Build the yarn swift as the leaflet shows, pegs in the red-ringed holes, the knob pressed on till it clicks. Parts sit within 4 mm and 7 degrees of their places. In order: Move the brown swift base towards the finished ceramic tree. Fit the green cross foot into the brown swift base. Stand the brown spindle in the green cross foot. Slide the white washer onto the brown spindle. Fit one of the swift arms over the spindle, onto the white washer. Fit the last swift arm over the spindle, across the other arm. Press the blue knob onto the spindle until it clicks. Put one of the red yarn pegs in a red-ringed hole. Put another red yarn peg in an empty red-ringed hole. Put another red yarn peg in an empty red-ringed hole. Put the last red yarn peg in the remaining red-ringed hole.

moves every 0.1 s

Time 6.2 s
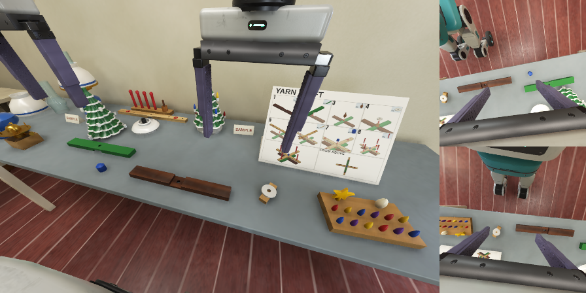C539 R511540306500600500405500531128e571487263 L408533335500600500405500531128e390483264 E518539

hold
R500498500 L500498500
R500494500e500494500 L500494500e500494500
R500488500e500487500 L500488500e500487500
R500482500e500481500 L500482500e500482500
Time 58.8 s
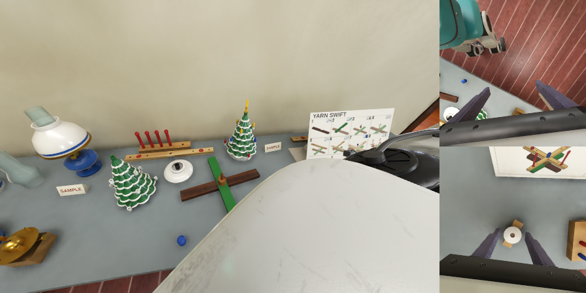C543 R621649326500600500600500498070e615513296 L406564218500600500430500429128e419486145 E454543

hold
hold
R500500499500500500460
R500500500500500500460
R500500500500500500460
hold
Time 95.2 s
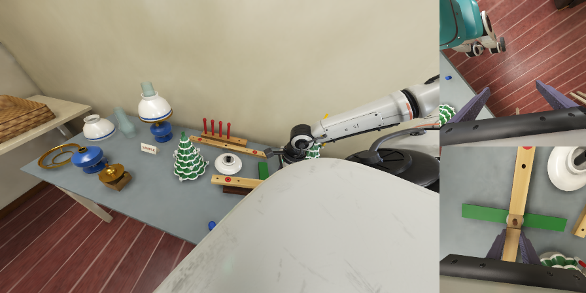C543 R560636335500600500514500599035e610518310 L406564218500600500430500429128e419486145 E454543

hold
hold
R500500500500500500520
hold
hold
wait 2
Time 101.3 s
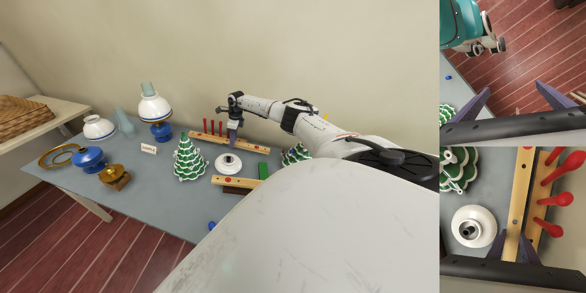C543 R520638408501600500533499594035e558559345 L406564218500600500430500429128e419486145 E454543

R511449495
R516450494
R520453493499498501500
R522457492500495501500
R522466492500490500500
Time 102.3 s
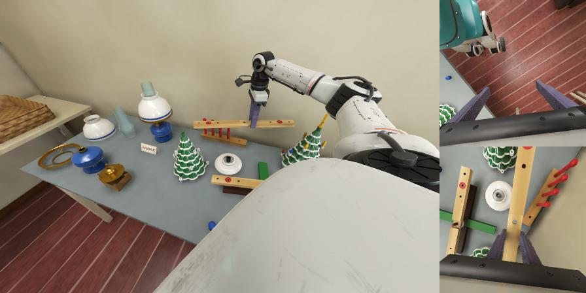C543 R540601398500600501494499600035e583543339 L406564218500600500430500429128e419486145 E454543

R515490478499483500500
R511495474499483500500
R507501471499482500500
R504505471500482500500
R501509472500482500500
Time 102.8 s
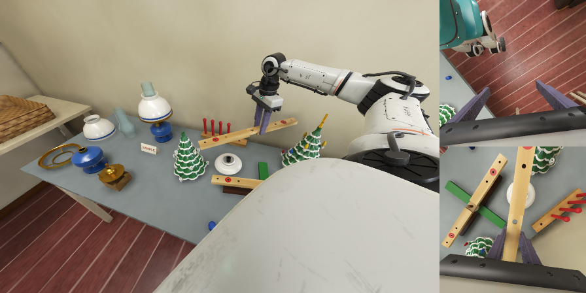C543 R545601384501600501461499592035e596538330 L406564218500600500430500429128e419486145 E454543

R498511472499482501500
R496513473499483501500
R496514474499483500500
R495514474499482500500
R495514474499482500500
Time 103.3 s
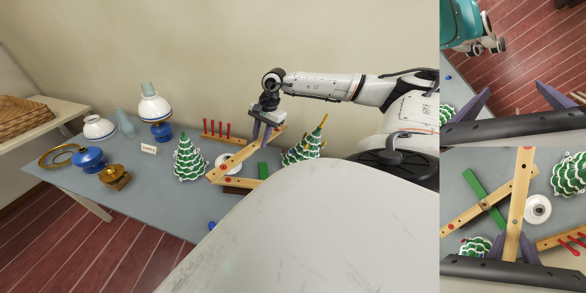C543 R542609369500600500432500573035e601533325 L406564218500600500430500429128e419486145 E454543

R495514474500482500500
R494514475500482501500
R495515475499482501500
R495515474499482500500
R496514474499483500500
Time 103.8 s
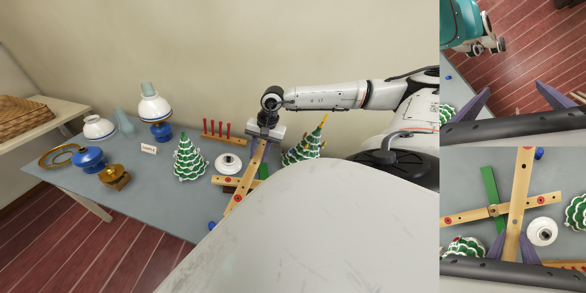C543 R540616357500600501412500548035e604531322 L406564218500600500430500429128e419486145 E454543

R497513475499483500500
R504511478499482500500e506497493
R512509484500483500500
R514510492500486501500
R512511498499490500500
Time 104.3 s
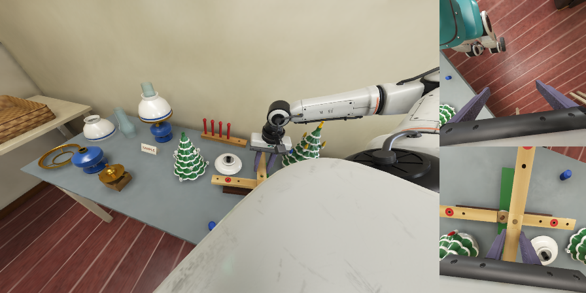C543 R544624347500600500401500516035e607528318 L406565218500600500430500429128e419486145 E454543

R507507501
R502502501500499500500
hold
R500499499
hold
hold
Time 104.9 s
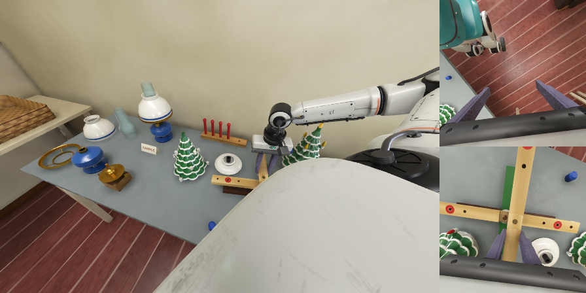C543 R545625347500600500401500514035e607528317 L406565218500600500430500429128e419486145 E454543

hold
R509502499
R518506498
R519509497
R514509498
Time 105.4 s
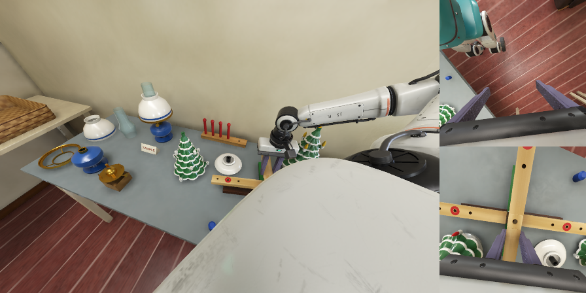C543 R551628346500600500401500514035e609525314 L406565218500600500430500429128e419486145 E454543

R507508499
R502506500
R500504500
R500503500
R500503500
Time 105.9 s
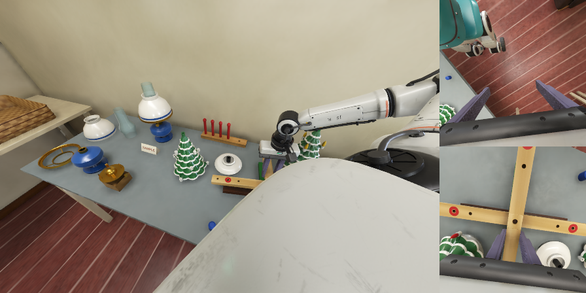C543 R552631346500600500401500514035e609525314 L406565218500600500430500429128e419486145 E454543

R500503500
hold
hold
hold
R499501500
R500503500
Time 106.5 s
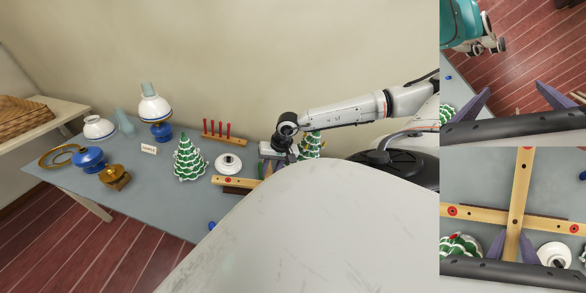C543 R552632346500600501401500514035e608525315 L406565218500600500430500429128e419486145 E454543

R500504499
R500503499
hold
R500500500
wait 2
R500502500
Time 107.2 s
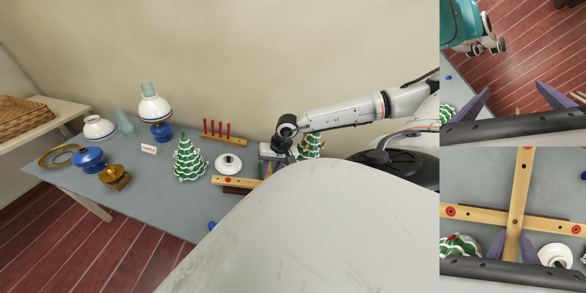C543 R552634346500600500401500514035e608526315 L406565218500600500430500429128e419486145 E454543

R500504500
R500505500
R500504500
hold
hold
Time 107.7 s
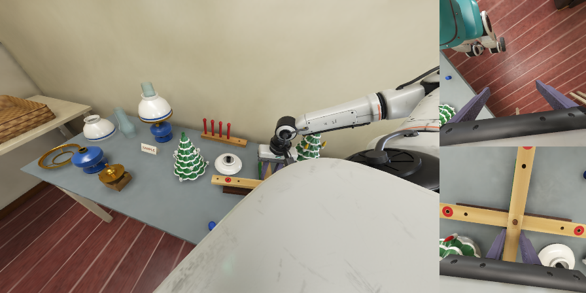C543 R552636346500600500401500514035e607526316 L406565218500600500430500429128e419486145 E454543

hold
R500501500
R500502500
R500503500
R500502500500500500520
hold
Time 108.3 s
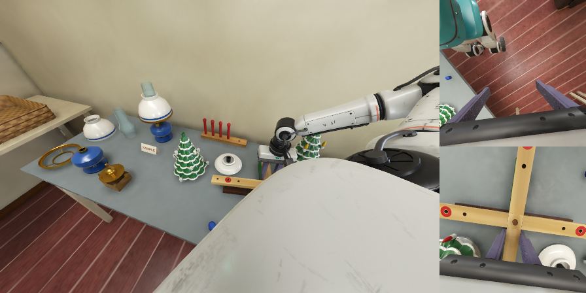C543 R552637346500600501401500514035e607527317 L406565218500600500430500429128e419486145 E454543

R500500499
hold
hold
hold
hold
hold
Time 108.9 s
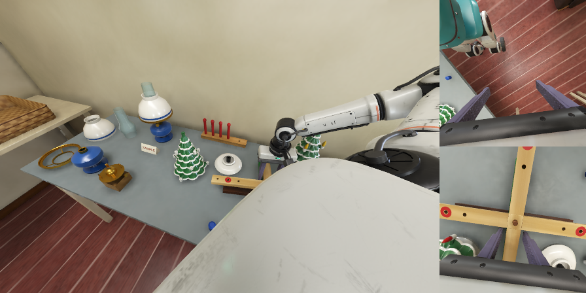C543 R552637346500600500401500514055e607527317 L406565218500600500430500429128e419486145 E454543

R500487500500504500500
R498474500500509500500
R487468498500513500500
R474470495499515500500
R461481494499517500500
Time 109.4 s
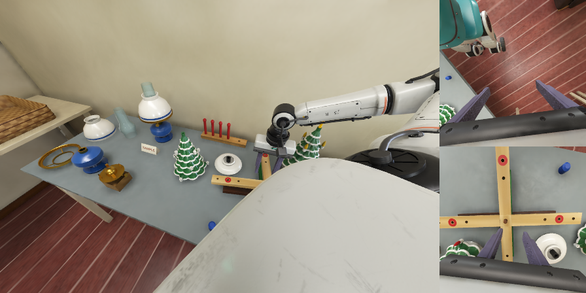C543 R545623345500600500406500535055e608526315 L406565218500600500430500429128e419486145 E454543

R452493493500518500500
R447499492500517500500
R447500491500517500500
R448501489500518500500
R449502485500518500500
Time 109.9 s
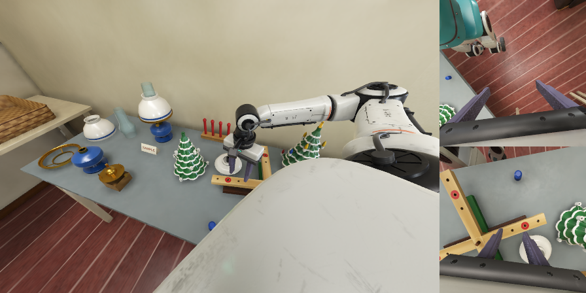C543 R516623340501600500423501563055e592542333 L406565218500600500430500429128e419486145 E454543

R451503480500518501500
R455504474500518501500e456522520
R462507466500517500500e459520516
R470509459501517500500
R480514454500518500500
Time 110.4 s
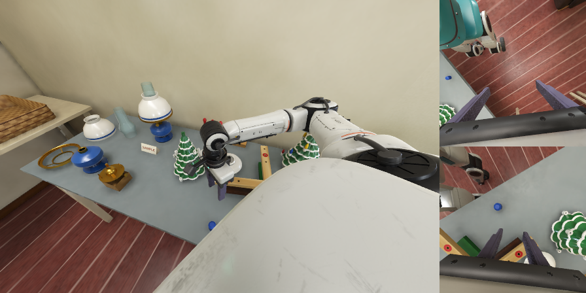C543 R497626324501600500444500583055e569556343 L406564218500600500430500429128e419486145 E454543

R487517453500518501500
R492520457500516501500
R496522464500514501500
R499521475499511500500
R501516484499508500500
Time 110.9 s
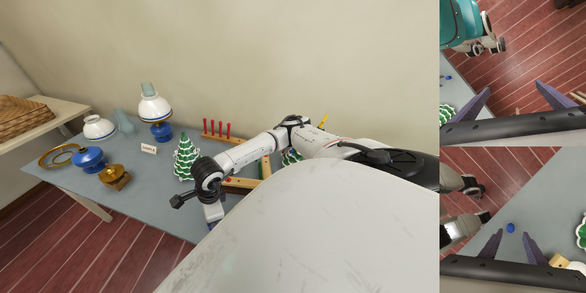C543 R492636304500600500469500595055e557568342 L406564218500600500430500429128e419486145 E454543

R502509493
hold
R500500500
hold
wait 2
R499508500500501500500
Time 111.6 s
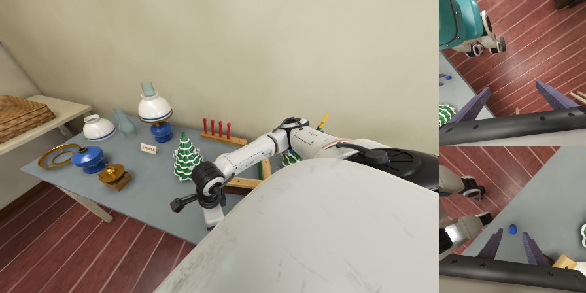C543 R493639302500600500473500596055e557570341 L406564218500600500430500429128e419486145 E454543

R499517500
R500522500
R500522500
R500518500
R501513500
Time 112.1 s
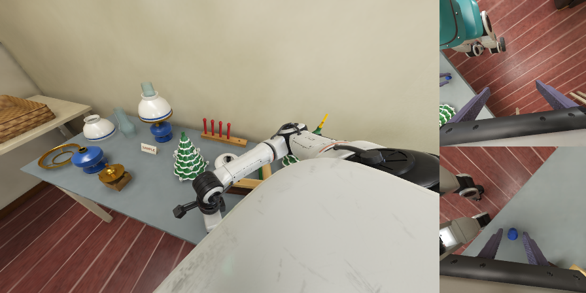C543 R493649302501600500473500596055e557574339 L406564218500600500430500429128e419486145 E454543

R500507500
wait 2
R500500500500500500460
R500500500500500500460
R500500500500500500460
hold
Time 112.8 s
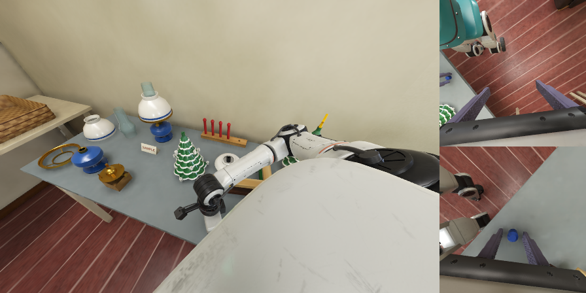C543 R493651302500600500473500596046e557574339 L406564218500600500430500429128e419486145 E454543

R500500500500500500460
R500500500500500500473
hold
hold
R498487503
R497473507500499500500
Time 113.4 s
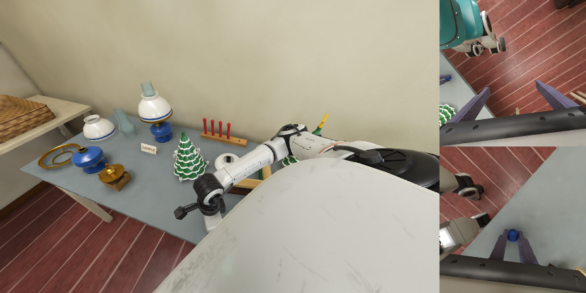C543 R492649302500600500473500596027e557574339 L406564218500600500430500429128e419486145 E454543

R497463515500498500500
R498460523
R504463531500499500500
R512469538500498500500
R519475542500498500500
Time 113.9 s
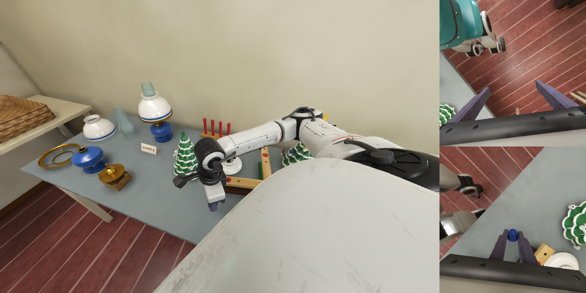C543 R494629316500600500470500595027e565561343 L406565218500600500430500429128e419486145 E454543

R523479543500498499500
R529483540
R536486535500498500500
R543490527
R548493519501499500500
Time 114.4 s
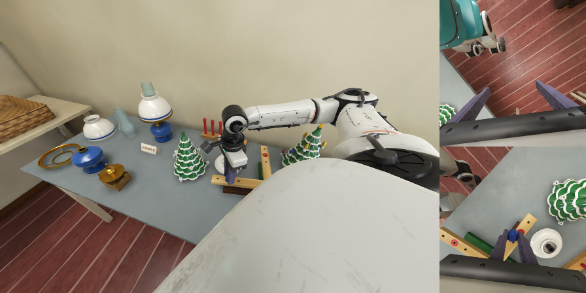C543 R512620336499600500467500594027e587546336 L406564218500600500430500429128e419486145 E454543

R551496510501498499500
R553497505500498499500
R554499501e536464461
R553501499500499499500e531467459
R548502498500498500500
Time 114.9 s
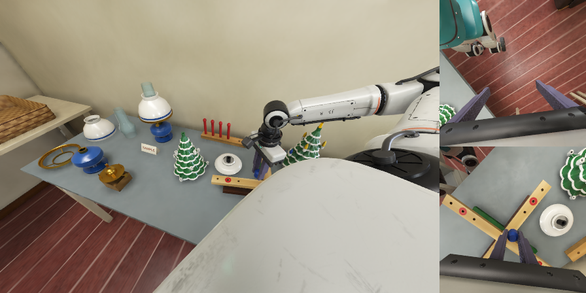C543 R540619339500600500465500594027e607527317 L406565218500600500430500429128e419486145 E454543

R542504498
R530507499500499499500
R518510500500499499500
R508507500
R503503500
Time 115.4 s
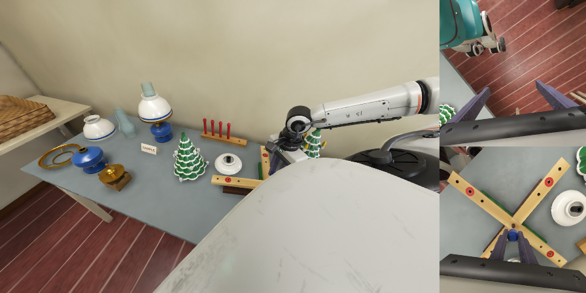C543 R554623338500600500463500593027e612519306 L406565218500600500430500429128e419486145 E454543

hold
hold
hold
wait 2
R495503498
R491506497
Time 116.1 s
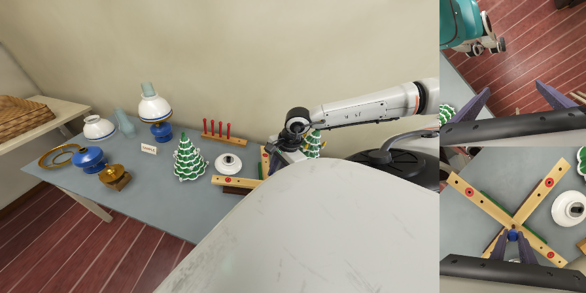C543 R553624338500600500463500593027e612520307 L406565218500600500430500429128e419486145 E454543

R491508497
R494509498
R497508499
R499506500
R500505500
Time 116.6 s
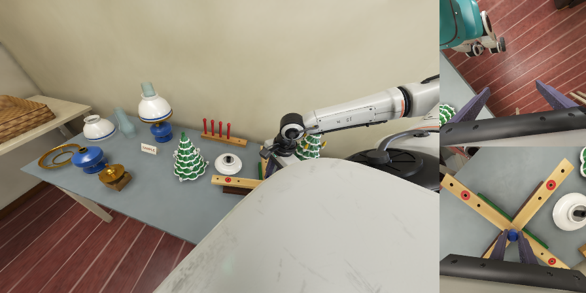C543 R551628337500600500463500593027e610522311 L406565218500600500430500429128e419486145 E454543

R500504500
R500504500
R500505500
hold
hold
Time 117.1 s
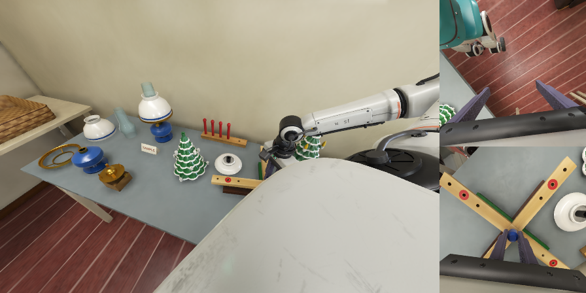C543 R551630337500600500462500593027e610523312 L406565218500600500430500429128e419486145 E454543

hold
hold
R500502500
R500504500
R500504500
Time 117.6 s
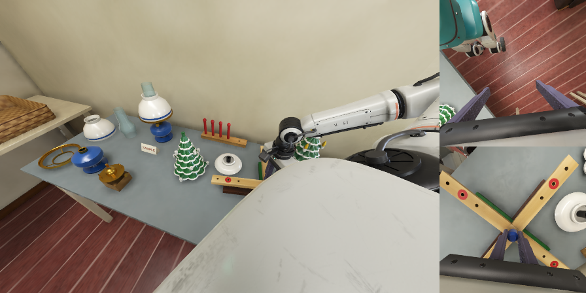C543 R551631337500600500462500593027e609523313 L406565218500600500430500429128e419486145 E454543

R500504500
R500504500
R500504500
R500506500
R500508500
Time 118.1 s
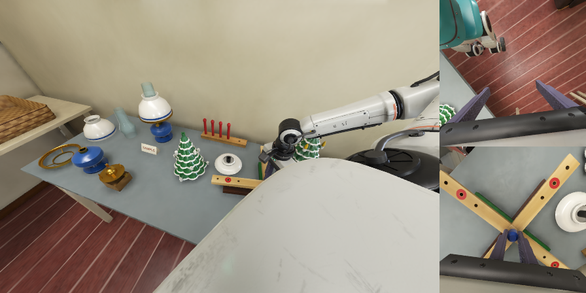C543 R551632337500600501463500593027e609523314 L406565218500600500430500429128e419486146 E454543

R500509500
R500510500
R500512500
R500512500
hold
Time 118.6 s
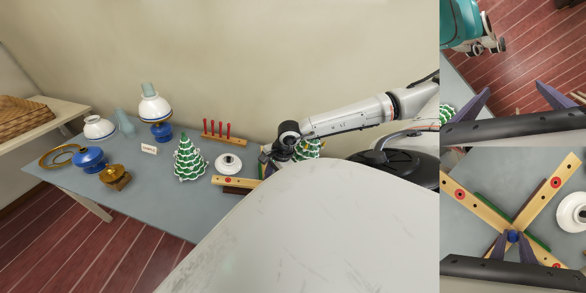C543 R551633337501600500463500593027e609524315 L406565218500600500430500429128e419486146 E454543

hold
R500506500
R500504500
R500501500
R500499500
R500497500
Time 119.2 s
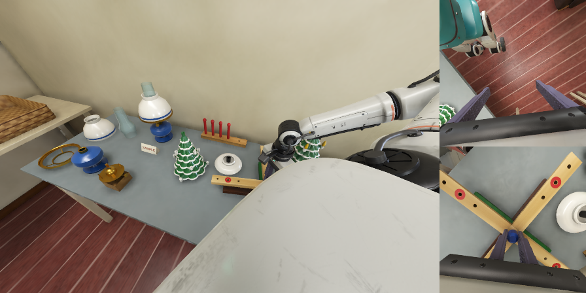C543 R551633337500600500463500593027e609524314 L406565218500600500430500429128e419486145 E454543

R500496500
R500495500
R500495501
hold
hold
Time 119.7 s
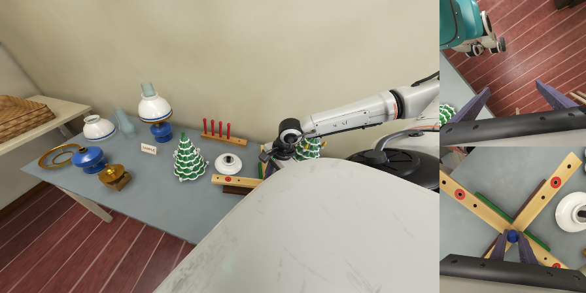C543 R551632337500600500462500593027e609523313 L406565218500600500430500429128e419486145 E454543

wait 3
R499500500
R499502500
R500503500
R500502500500500501520
hold
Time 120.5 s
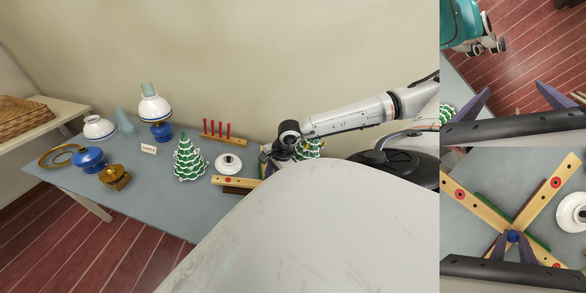C543 R551633337500600500463500593027e609524314 L406565218500600500430500429128e419486145 E454543

hold
hold
R500500499
hold
hold
hold
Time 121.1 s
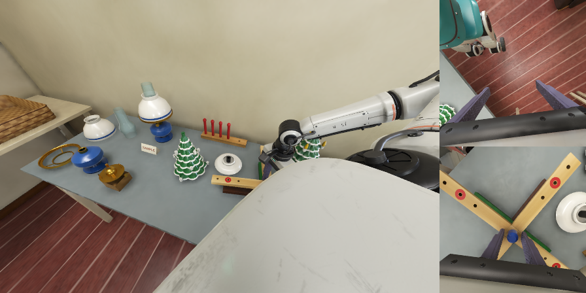C543 R551633337500600500463500593047e609523314 L406565218500600500430500429128e419486145 E454543

R499487500
R496472499e506496488
R489460496e506498488
R481455494
R475453493
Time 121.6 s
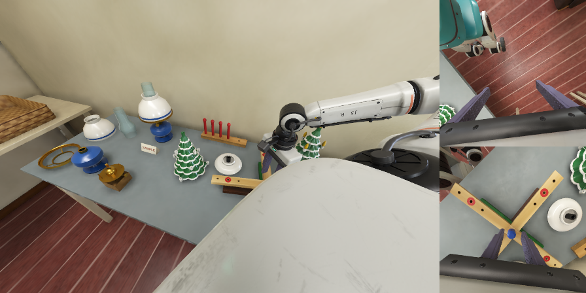C543 R546617336500600500463499593047e611522309 L406564218500600500430500429128e419486145 E454543

R471454492
R470455491
R469455491
R469455491
R469455491
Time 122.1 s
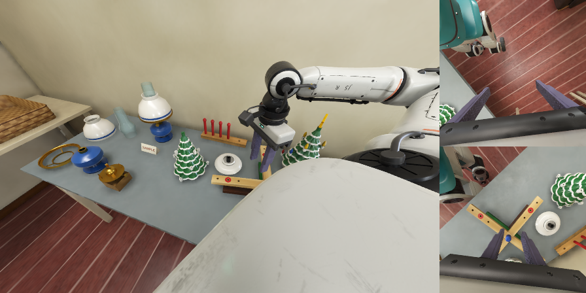C543 R530592331500600501462499593047e605530321 L406564218500600500430500429128e419486145 E454543

R469455491
R470456492
R475465493e452512534 Le500500501
R481474495e467493520 Le500500501
R485478495e478482512 Le500500501
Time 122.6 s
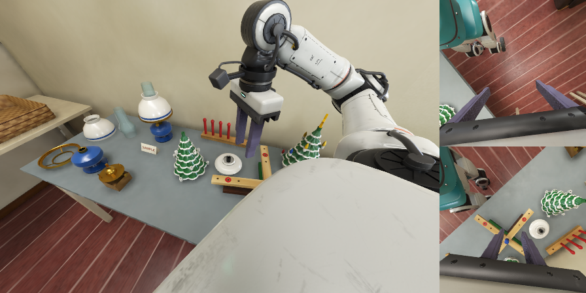C543 R516571327500600500462500593047e583537339 L406564218500600500430500429128e419486145 E454543

R487480496e482480507
R487481497e484482506
R490486497500500500500e488486504
hold
R499499500
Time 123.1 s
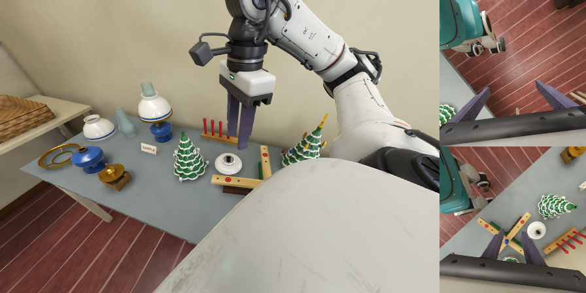C543 R511563325500600500463500593047e576529342 L406564218500600500430500429128e419486145 E454543

hold
hold
hold
B500500497
B500500492
B500500488
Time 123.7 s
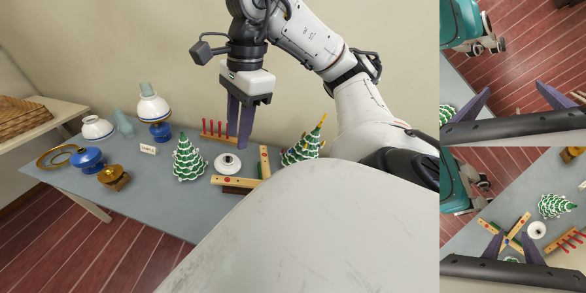C543 R511563325500600500463500593047e576530342 L406564218500600500430500429128e419486145 E454543

B499500484
B499500481
B500500477
R501500500 B500500473
B499500469
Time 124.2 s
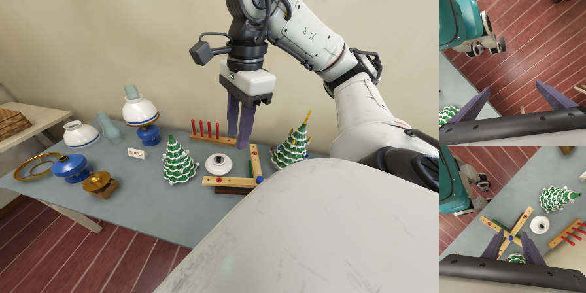C543 R511563325500600500463500593047e576530342 L406564218500600500430500429128e420486145 E454543

B499500465
B499500462
L500500501 B499500458
B499500455
B500500451
